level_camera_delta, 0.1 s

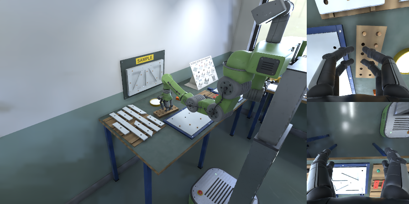R 913 680 1309, 0 100 0, -73 0 -68, 126, tips 18 -74 147, 18 74 147, -18 74 147, -18 -74 147. L 101 740 1138, 1 100 -2, -59 2 80, 19, tips 18 18 147, 18 -17 146, -18 -18 147, -18 17 147. Base. Camera 809, 0 51 86, 100 0 0

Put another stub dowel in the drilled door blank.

R500500500i500500500 L475508535502500501500t500500500i500500500m500500500r500500500 B500500500
